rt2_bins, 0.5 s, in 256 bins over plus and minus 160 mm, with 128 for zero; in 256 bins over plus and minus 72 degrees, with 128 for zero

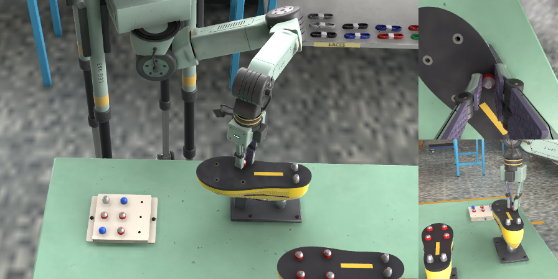R 628 94 156, 0 0 -100, -60 80 0, 15. Base. Camera 1590 -390 1460, -61 25 -76, 34 94 4

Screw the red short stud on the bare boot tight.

0 128 128 128 128 128 31 238 128 128 128
